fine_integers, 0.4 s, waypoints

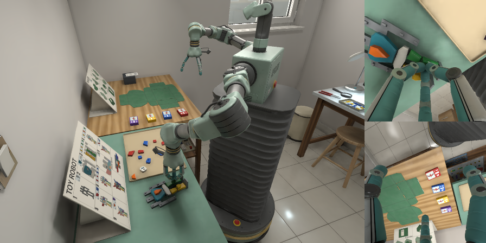R 441 -101 310, 0 0 -100, 0 100 0, 142, tips 0 -82 147, 71 41 147, -71 41 147. L 162 536 51, 1 0 -100, 58 -82 0, 1, tips 0 9 147, 7 -4 148, -7 -4 147. Base. Camera -230 1049 748, 47 -70 -54, -83 -55 -1
44112,-10140,30972,-30,-31386,6,14210,0,-8182,14668,7070,4081,14674,-7070,4079,14674,16239,53567,5116,29917,9532,146,133,0,887,14697,739,-425,14758,-742,-435,14731,0,0,0

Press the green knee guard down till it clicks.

44102,-10149,30978,-30,-31382,23,14210,0,-8180,14669,7068,4079,14675,-7068,4078,14675,16197,53698,4533,29945,9540,-1,13,0,268,14514,-32,6,14393,-82,1,14458,0,-2,-3
